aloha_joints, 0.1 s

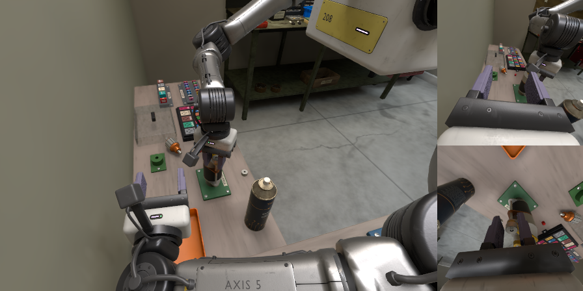R joints 59 3 -85 86 59 -90 28, 436 94 168, 0 0 -100, 81 -59 0, 28. L joints 56 41 -76 60 -14 78 -110, 571 210 268, -12 -99 0, -99 12 0, 62. Torso joints 522. Base. Camera 542 468 591, -21 -69 -69, -96 27 3
[0.982, 0.711, -1.324, 1.056, -0.242, 1.361, -1.918, 0.66, 1.024, 0.054, -1.490, 1.502, 1.024, -1.578, 0.484, 0.30, 0.522, 0.000, 0.000, 0.000]

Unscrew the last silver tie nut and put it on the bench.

[0.981, 0.708, -1.324, 1.050, -0.243, 1.363, -1.920, 0.66, 0.972, 0.054, -1.421, 1.495, 0.967, -1.623, 0.866, 0.00, 0.524, 0.000, 0.000, 0.000]
